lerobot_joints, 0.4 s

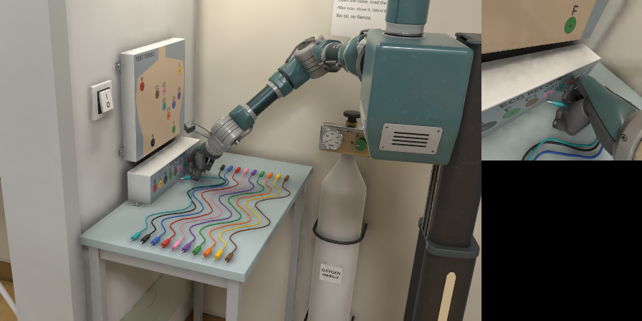R joints 71 66 -112 90 -154 50 -41, 546 -436 6, 32 14 -94, 38 -92 -1, 12, tips 17 28 106, 17 66 108, 6 43 74, -10 40 66, -21 39 60. Torso joints 750. Base. Camera 222 1074 656, 11 -93 -36, -99 -13 4
{"j1.pos": 70.6, "j2.pos": 66.0, "j3.pos": -111.7, "j4.pos": 89.6, "j5.pos": -154.1, "j6.pos": 50.5, "j7.pos": -40.8, "grip.pos": 13, "thumb_x.pos": 17.3, "thumb_y.pos": 27.7, "thumb_z.pos": 106.2, "index_x.pos": 17.4, "index_y.pos": 66.2, "index_z.pos": 107.7, "middle_x.pos": 6.4, "middle_y.pos": 43.4, "middle_z.pos": 73.9, "ring_x.pos": -9.7, "ring_y.pos": 40.2, "ring_z.pos": 66.1, "little_x.pos": -21.2, "little_y.pos": 38.9, "little_z.pos": 59.6, "t1.pos": 749.6, "forward.pos": 0.0, "left.pos": 0.0, "turn_left.pos": 0.0}

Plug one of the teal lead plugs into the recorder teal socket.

{"j1.pos": 70.4, "j2.pos": 65.7, "j3.pos": -111.7, "j4.pos": 89.0, "j5.pos": -154.0, "j6.pos": 50.2, "j7.pos": -40.9, "grip.pos": 13, "thumb_x.pos": 16.6, "thumb_y.pos": 27.0, "thumb_z.pos": 105.9, "index_x.pos": 18.0, "index_y.pos": 66.6, "index_z.pos": 107.8, "middle_x.pos": 6.4, "middle_y.pos": 43.5, "middle_z.pos": 73.4, "ring_x.pos": -9.8, "ring_y.pos": 40.3, "ring_z.pos": 66.2, "little_x.pos": -20.8, "little_y.pos": 39.0, "little_z.pos": 59.1, "t1.pos": 749.6, "forward.pos": 0.0, "left.pos": 0.0, "turn_left.pos": 0.0}
